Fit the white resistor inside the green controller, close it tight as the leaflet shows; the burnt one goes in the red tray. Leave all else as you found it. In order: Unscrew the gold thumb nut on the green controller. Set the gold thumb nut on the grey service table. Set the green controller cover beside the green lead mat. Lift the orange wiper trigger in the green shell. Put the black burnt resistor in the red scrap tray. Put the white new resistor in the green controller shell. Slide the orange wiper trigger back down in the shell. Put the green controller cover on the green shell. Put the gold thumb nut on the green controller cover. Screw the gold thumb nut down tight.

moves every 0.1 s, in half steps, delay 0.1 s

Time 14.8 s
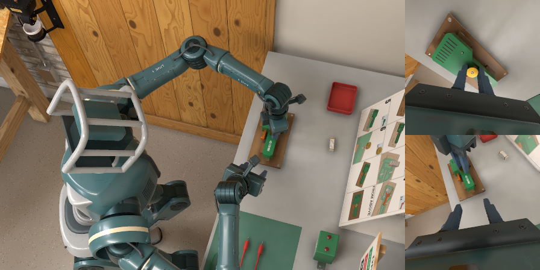C561 R508861413535571562587500451050e480846308 L525873450500600499540499408024e466824496

L500500500504396499500
L499500498503396500500
L499500498503394500500e499486496
L499500498503394500500
L500500497503394500500
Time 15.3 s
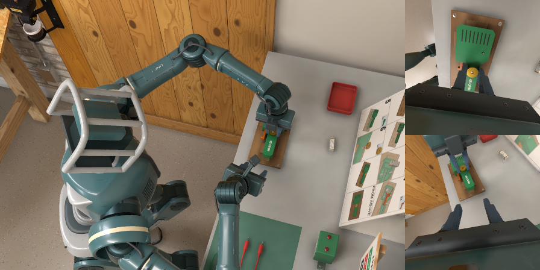C561 R508861413535570562587500452050e480846308 L525873450500600500599500483024e465821496

L500500497501396502500
L500500497501396502500
L500500497503396500500e496484495
L502502499502394499500
L502502499502394499500
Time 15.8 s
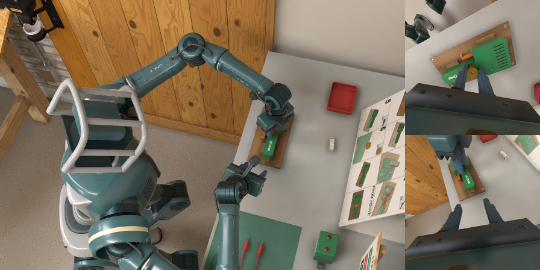C561 R508861413535570562587500451050e480846308 L525873450500600500568500573024e465818495

L502502499500396500500
L502502499500394500500
L502502499501394502500e497484492
L502502499501396502500
L503502500502396499500
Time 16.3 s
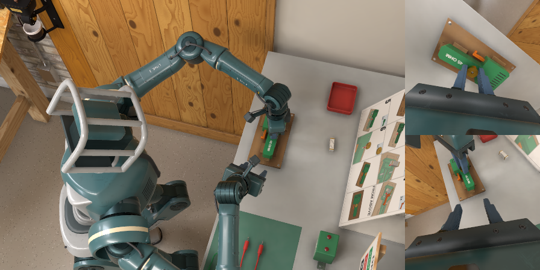C561 R508861413535570562587500451050e480846308 L525873450500600500476500597024e464814493

L503502500502394499500
L503502500503394500500
L501500502501394502500
L501500502502396499500
L501500502503394500500e496480488
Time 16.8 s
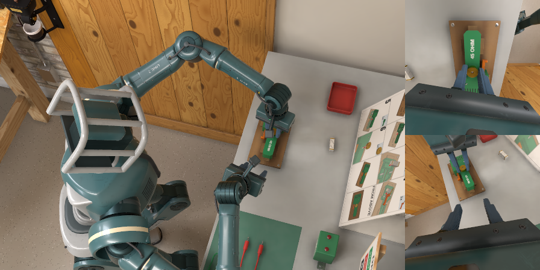C561 R508861413535571562587500451050e480846308 L525873450500600500406500533024e463810492

L500500500501396502500
L500500500503394500500
L500502500503398500500
L500500500501430502500
hold
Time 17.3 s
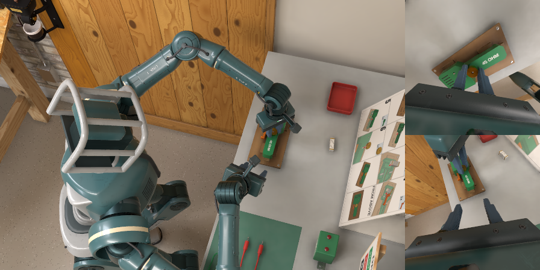C561 R508861413535570562587500451050e480846308 L525873450500600500415500447024e462806489

hold
hold
L500502500498500501514
L500502500498506501500
L500500500498544501500
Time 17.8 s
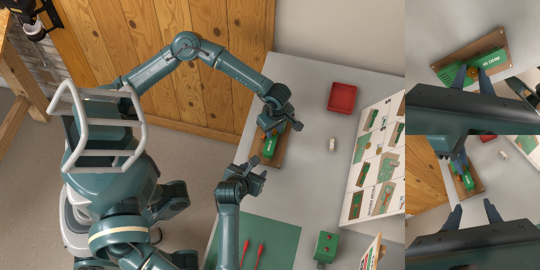C561 R508861413535571562587500451050e480846308 L525874450500600499415500447038e462806489

L500500500499584498500
L498500501499602498500
L498500501497606500500
L500500500497606500500e503514508
L500500500497604500500
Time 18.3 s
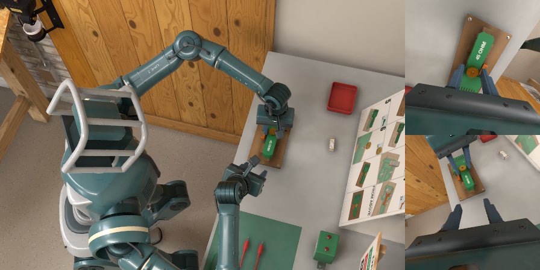C561 R508861413535571562587500452050e480846308 L525873450500600499406500534038e463810492

L500500500497606500500
L501500502499606498500
L500500500499606498500
L500500500498606501500
L500500500498606501500e502510503
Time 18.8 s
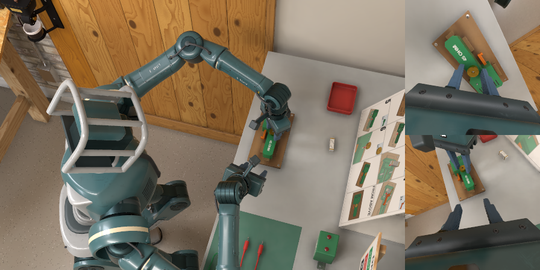C561 R508861413535570562587500451050e480846308 L525873450500600500479500598038e464815494

L500500500497606500500
L500500500497606500500
L500500500497604500500
L500500500497606500500
L500500500497606500500
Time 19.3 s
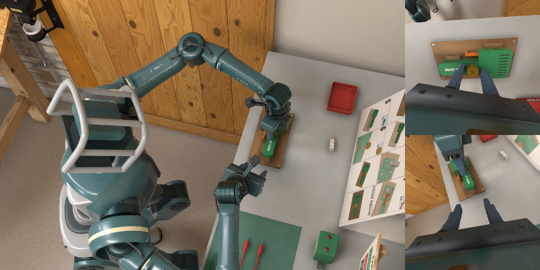C561 R508861413535571562587500452050e480846308 L525873450500600500571500570038e465818495

L500500500497604500500e501506502
L500500500497604500500
L500500500497606500500
L500500500497606500500
L500500500497606500500
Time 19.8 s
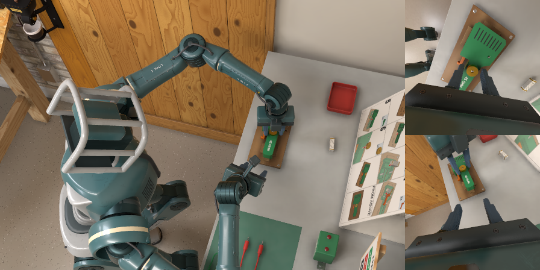C561 R508861413535571562587500451050e480846308 L525873450500600499598500479038e465821496

L500500500497604500500
L500500500498606501500
L500500500498606501500e500506500
L499500498497606500500
L500500500497606500500
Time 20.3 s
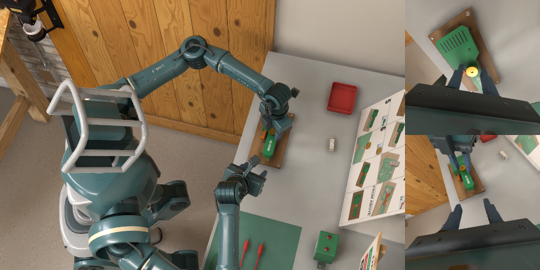C561 R508861413535570562587500451050e480846308 L525873450500600499535500406038e466824496

L500500500497606500500
L500500500497598500500
L500500500499560498500
L500500500500522500500
hold
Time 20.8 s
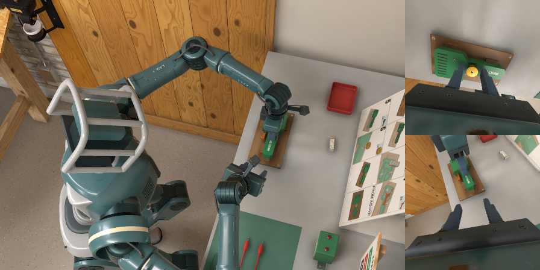C561 R508861413535571562587500452050e480846308 L525873450500600499469499405038e466826497

L500500500500500500462
hold
hold
hold
L500500500500492500500
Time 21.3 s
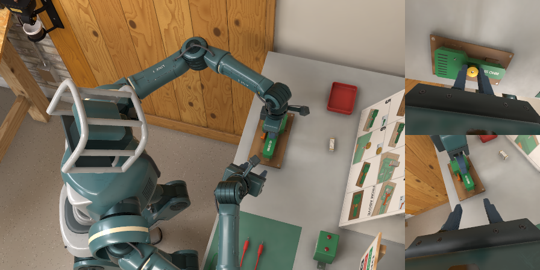C561 R508861413535571562587500451050e480846308 L525873450500600499469499405024e466826497

L500500500503456500500e498488497
L500500500503416500500
L500500500503396500500
L500500500503394500500
L500500500503394500500
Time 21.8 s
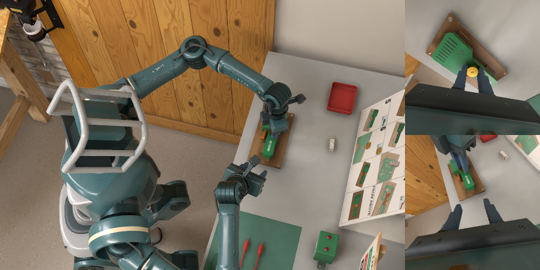C561 R508861413535571562587500451050e480846308 L525873450500600499540499408024e466824496

L500500500503394500500
L500500500504394499500
L500502500504396499500e499484496
L500502500503396500500
L502502499503394500500
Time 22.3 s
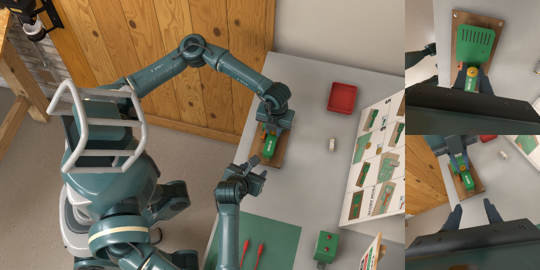C561 R508861413535570562587500452050e480846308 L525873450500600500599500484024e465821496

L502502499503394500500
L500502500503394500500
L500502500503394500500
L500502500501394502500e496486495
L500502500501394502500
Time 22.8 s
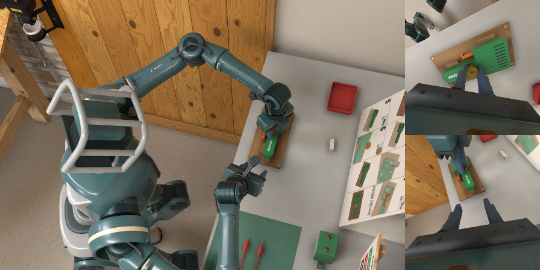C561 R508861413535571562587500451050e480846308 L525873450500600500567500574024e465818495

L500502500503394500500
L500502500503394500500
L502502499503394500500
L502502499501394502500
L502502499502394499500
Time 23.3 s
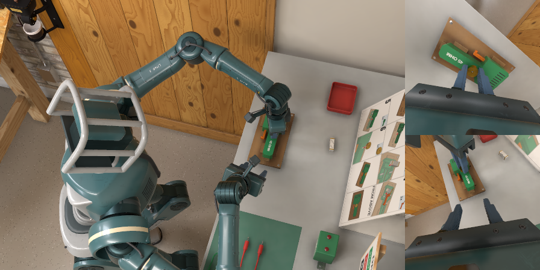C561 R508861413535570562587500451050e480846308 L525873450500600500474500596024e464815494

L502502499502394499500e495480494
L503502500503394500500
L501500502503396500500
L501502502503394500500
L500502500503394500500
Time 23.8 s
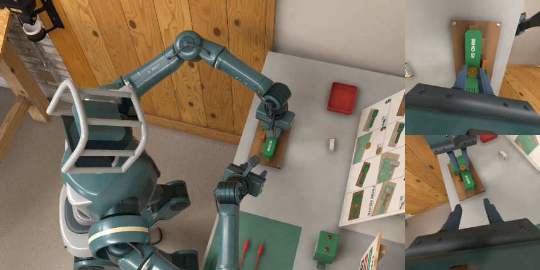C561 R508861413535570562587500452050e480846308 L525873450500600499405500530024e463810492

L500502500503392500500
L500502500501396502500
L500502500502402503500e497482482
L500502500501438502500
hold
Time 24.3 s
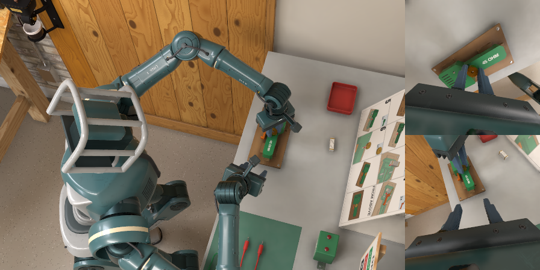C561 R508861412535570562587500451050e480846308 L525873450500600500415500447024e462806489

hold
hold
L500502500500502503514
L500502500500508503500
L500500500500546500500
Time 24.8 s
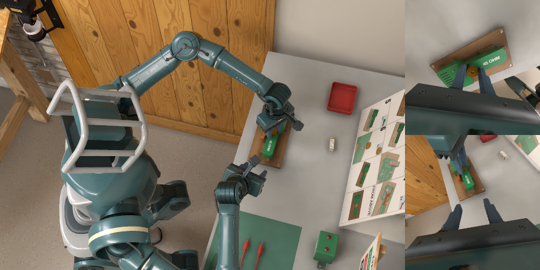C561 R508861413535571562587500451050e480846308 L525873450500600500415499448038e462806489

L500498500499584498500
L500500500497602500500
L500500500497606500500
L500500500497604500500
L500500500497606500500
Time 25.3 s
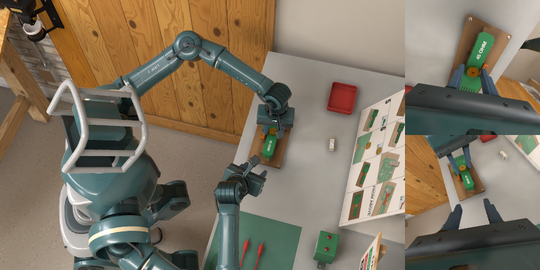C561 R508861413535570562587500452050e480846308 L525873450500600499406500535038e463811492

L500500500497606500500
L500500500499606498500
L500500500499606498500e502508503
L500500500497606500500
L500500500497604500500
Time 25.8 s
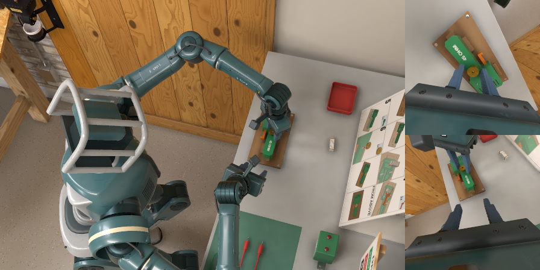C561 R508861413535570562587500451050e480846308 L525873450500600500479500598038e464815494

L500502500497604500500
L500502500498606501500
L500500500497606500500
L500500500497604500500
L501500502497604500500e501506502
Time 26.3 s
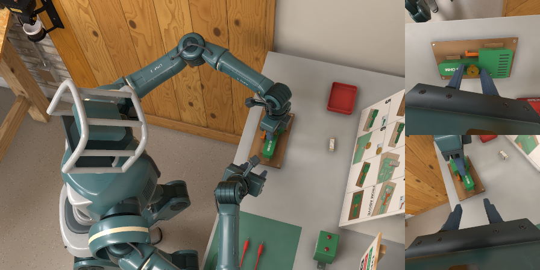C561 R508861413535571562587500451050e480846308 L525873450500600499570500571038e465819495

L500500500497606500500
L500500500497608500500
L498500501497606500500
L500500500497606500500
L500500500497606500500
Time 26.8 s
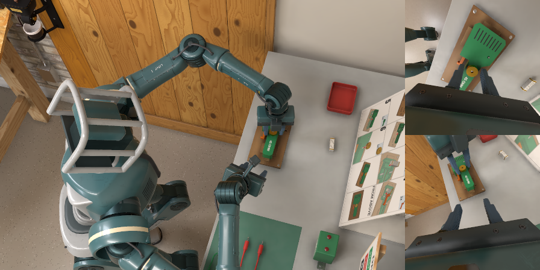C561 R508861413535571562587500452050e480846308 L525873450500600499598500479038e466822496

L500500500497606500500
L500500500497606500500e502502499
L500502500499606498500
L500500500499606498500
L500500500498606501500
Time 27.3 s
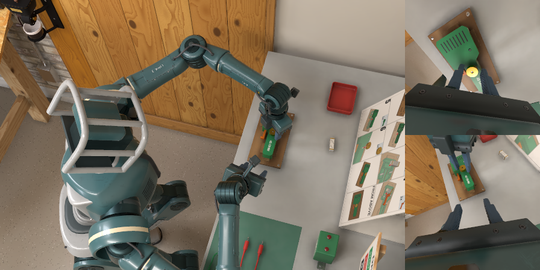C561 R508861413535571562587500451050e480846308 L525873450500600500535500406038e466824496

L500500500498604501500
L500500500497598500500
L500500500497562500500
hold
hold
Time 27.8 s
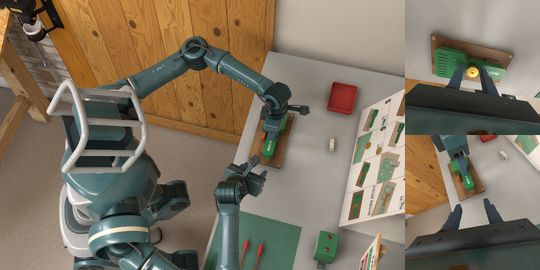C561 R508861413535571562587500451050e480846308 L525873450500600499469499405038e466826497

L500500500500500500462
hold
hold
hold
hold
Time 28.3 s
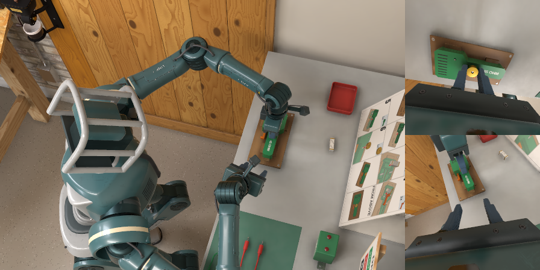C561 R508861413535571562587500451050e480846308 L525873450500600499468499405024e466826497

hold
L500500500501492502500
L500500500503454500500
L500500500503416500500
L500502500503398500500e497488500
L500502500503394500500
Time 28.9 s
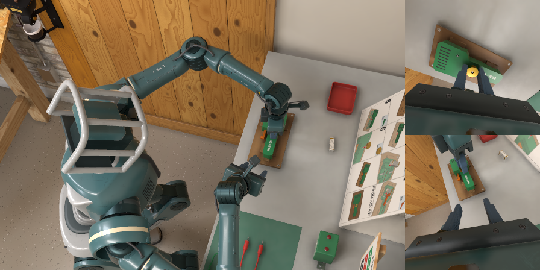C561 R508861413535571562587500451050e480846308 L525873450500600499510499401024e466824496

L500502500504394499500
L500502500503396500500
L499502498503394500500
L499502498503394500500
L500502497503394500500e498484494
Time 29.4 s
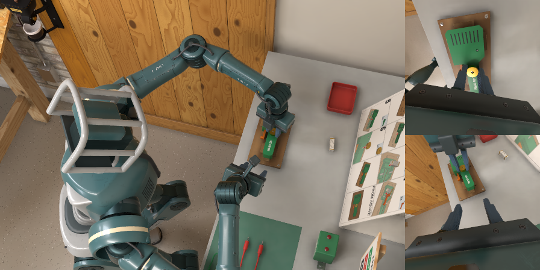C561 R508861413535571562587500452050e480846308 L525873450500600500589499455024e466822496

L502502499501394502500
L502502499501394502500
L502502499503394500500
L500502500503394500500
L500502500503394500500
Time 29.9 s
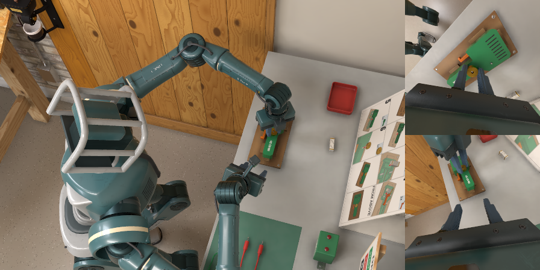C561 R508861413535570562587500451050e480846308 L525873450500600500586500551024e465819495

L500502500503392500500
L502502499501392502500e495486496
L502502499500394500500
L502502499502396499500
L503502500503394500500
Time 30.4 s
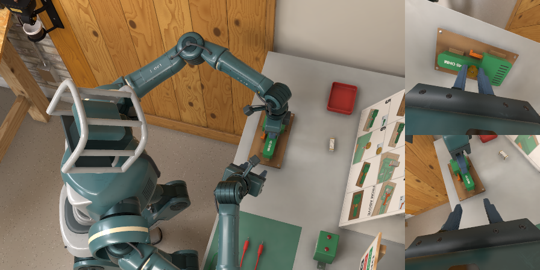C561 R508861413535570562587500451050e480846308 L525873450500600500503500600024e464815494

L503502500503394500500
L503502500503394500500e495484494
L503502500503394500500
L501502502503396500500
L501502502503394500500
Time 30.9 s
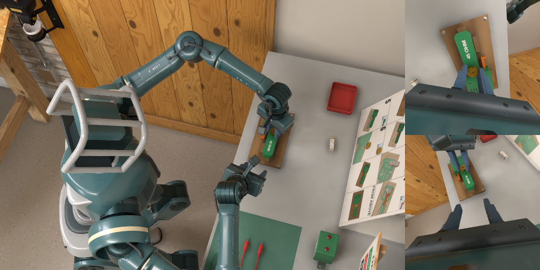C561 R508861413535570562587500451050e480846308 L525873450500600499418500557024e463812492

L501502502503394500500
L501502502503392500500e496478485
L500502500503392500500
L500502500504402502500
L500502500501440502500
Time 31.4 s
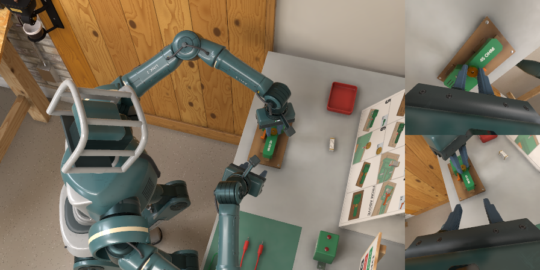C561 R508861413535571562587500451050e480846308 L525873450501600500408501462024e462806489

hold
L500502500498496501500
hold
hold
L500502500500502500514
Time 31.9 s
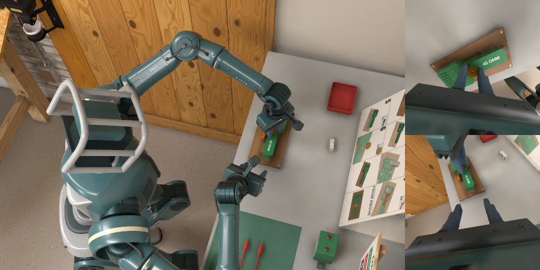C561 R508861413535570562587500451050e480846308 L525873450500600500416500445024e462806489

L500502500498510501500
L500500500498546501500
L500500500498584501500
L499500498497602500500
L500500500497606500500
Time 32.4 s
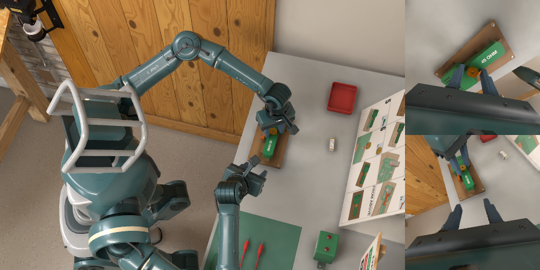C561 R508861413535570562587500451050e480846308 L525873450500600500401500486038e463809491

L498500501497604500500
L500500500497606500500
L500500500497606500500
L501500502497604500500
L501500502499604498500e502508503
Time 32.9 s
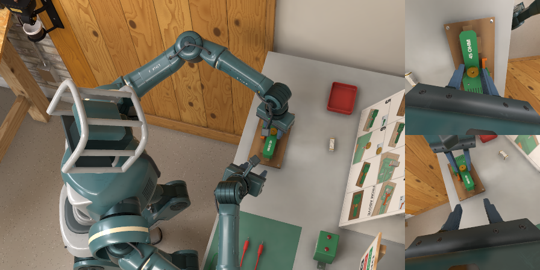C561 R508861413535570562587500451050e480846308 L525873450500600499435500576038e464814494

L500500500499606498500
L499500498497606500500
L500502500497606500500
L501500502497606500500
L500500500497606500500
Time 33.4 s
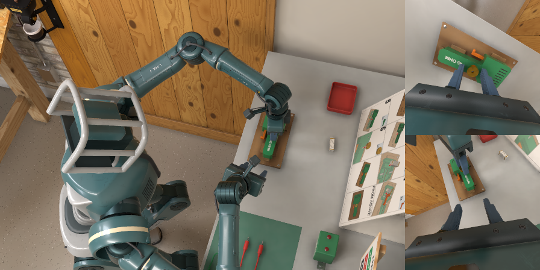C561 R508861413535571562587500451050e480846308 L525873450500600500529500596038e465818495

L500500500497604500500
L500500500497606500500e501506502
L500502500497606500500
L500500500497606500500
L500500500498604501500
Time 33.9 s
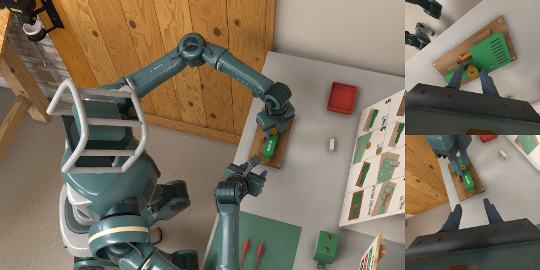C561 R508861413535570562587500451050e480846308 L525873450500600499596500528038e465821496

L500500500497604500500
L500502500497606500500
L500500500497606500500
L499500498497606500500e500502500
L500500500497608500500
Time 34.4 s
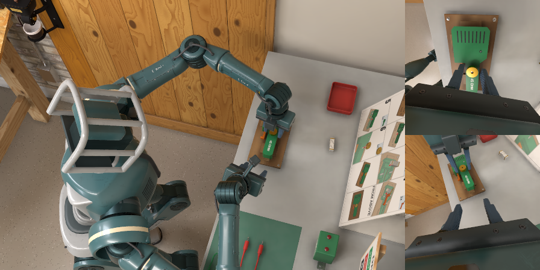C561 R508861413535571562587500451050e480846308 L525873450500600499576500435038e466823496

L500500500499606498500
L500500500497606500500
L500500500497604500500
L500500500497598500500
L500500500500562500500
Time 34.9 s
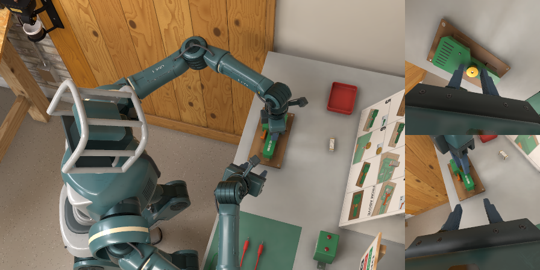C561 R508861413535570562587500451050e480846308 L525873450500600499486499401038e466826497

hold
L500500500
L500500500500500500462
hold
hold
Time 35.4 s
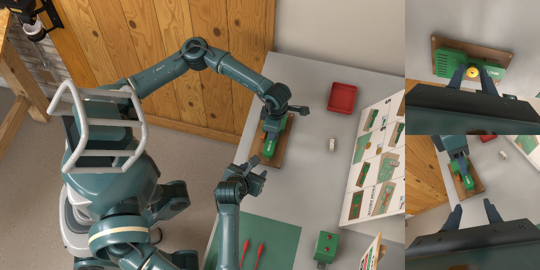C561 R508861413535571562587500451050e480846308 L525873450500600500468500405028e466826497

hold
L500500500500492500500
L500500500500456500500
L500500500503416500500
L500500500503398500500e499484496
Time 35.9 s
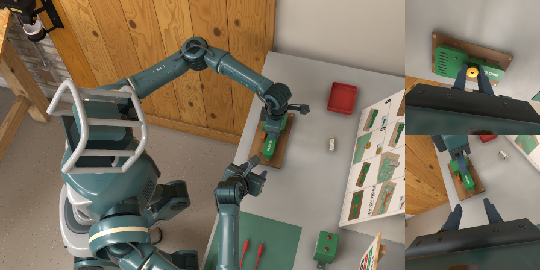C561 R508861413535571562587500452050e480846308 L525873450500600499491499400024e466825496

L500502500503394500500
L500502500503394500500
L500502500503394500500
L500502500503394500500
L500502500503394500500
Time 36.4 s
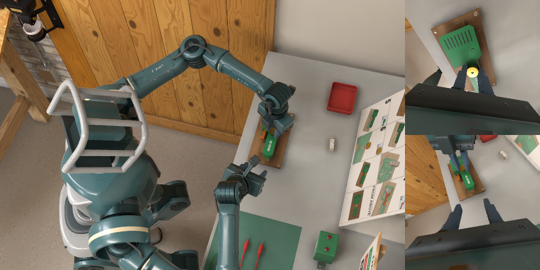C561 R508861413535570562587500451050e480846308 L525873450500600499579499439024e466823496

L500502500504394502500
L499502498504394502500
L499502498503394500500e498484497
L500502500503394500500
L502502499503394500500
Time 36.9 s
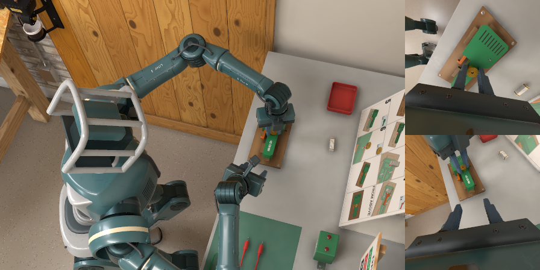C561 R508861413535570562587500452050e480846308 L525873450500600499595500533024e465819496

L502502499503394500500
L500502500501392502500
L500502500501394502500
L502502499501394502500e498484491
L502502499502394499500
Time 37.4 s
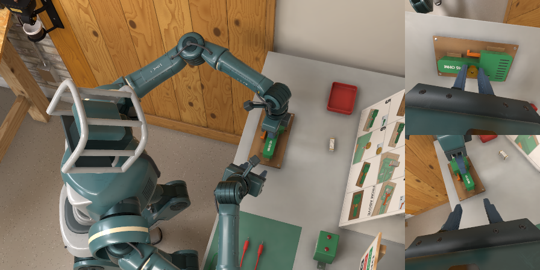C561 R508861413535571562587500451050e480846308 L525873450500600500523500597024e465816494

L502502499502394499500
L502502499501394502500
L503502500501396502500
L501502502503394500500
L501502502503394500500
